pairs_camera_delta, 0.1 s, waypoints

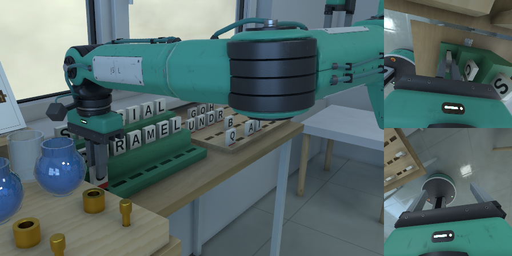R 497 -326 1315, -2 95 32, 78 -19 60, 110. L -187 83 760, -2 95 33, -79 -21 57, 11. Base. Camera 369, 2 -95 -32

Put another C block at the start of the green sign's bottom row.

R: position x=+0 y=+0 z=+0 rotation rx=+0.0 ry=+0.0 rz=+0.1 | L: position x=+0 y=+4 z=+3 rotation rx=+0.1 ry=-0.4 rz=+0.1 grip=-10
